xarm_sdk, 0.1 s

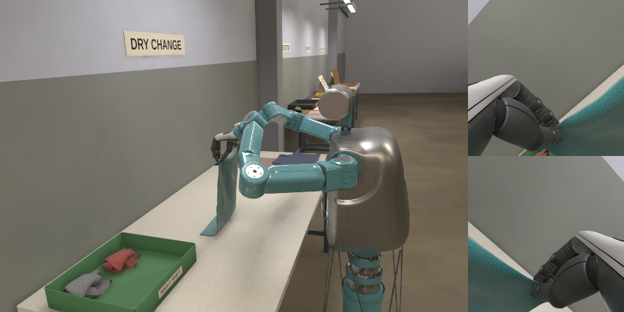R 572 -72 1152, 33 1 -95, 95 1 33, 1, tips 16 35 125, 20 51 125, 6 51 126. L 570 146 1149, 33 0 -95, -95 0 -33, 1, tips 16 -34 125, 21 -50 125, 9 -51 126. Base. Camera -5 1443 1539, 35 -90 -26, -93 -35 -5
right.set_servo_cartesian([572.5, -72.4, 1151.7, 161.0, -0.3, 90.6])
right.set_gripper_position(7)
right.move_thumb(15.6, 35.3, 124.6)
right.move_index(20.5, 51.1, 125.5)
right.move_middle(5.5, 51.2, 125.9)
left.set_servo_cartesian([569.9, 146.3, 1149.3, -161.0, 0.0, -89.9])
left.set_gripper_position(9)
left.move_thumb(15.6, -34.0, 125.4)
left.move_index(21.3, -49.6, 125.4)
left.move_middle(8.6, -50.6, 126.2)
base.move(0.0, 0.0, 0.0)

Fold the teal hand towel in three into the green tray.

right.set_servo_cartesian([556.7, -73.4, 1132.4, 163.5, 0.0, 90.6])
right.set_gripper_position(0)
right.move_thumb(18.6, 64.8, 110.8)
right.move_index(19.3, 32.8, 115.5)
right.move_middle(5.0, 39.8, 119.6)
left.set_servo_cartesian([553.4, 145.7, 1131.1, -163.5, 0.0, -89.6])
left.set_gripper_position(0)
left.move_thumb(18.4, -67.5, 111.0)
left.move_index(18.7, -29.7, 115.4)
left.move_middle(5.4, -39.5, 119.6)
